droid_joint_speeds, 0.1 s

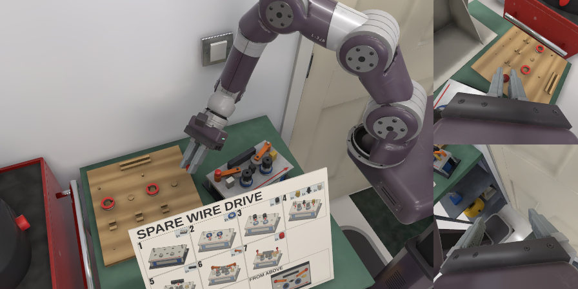R joints 52 -7 54 118 54 49 26, 271 -234 188, 32 59 -74, 82 -56 -9, 94. L joints 43 36 27 100 -88 46 -22, 242 578 131, -37 64 -68, 87 49 -1, 16. Torso joints 823. Base. Camera -292 706 884, 59 -23 -77, -36 -93 0

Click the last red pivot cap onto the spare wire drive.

[0.01, -0.02, -0.04, 0.02, -0.03, 0.02, 0.04, 0.00, -0.65, -0.44, 0.38, 0.59, -0.20, 0.08, 0.78, 1.00, -0.012, 0.000, 0.000, 0.00]
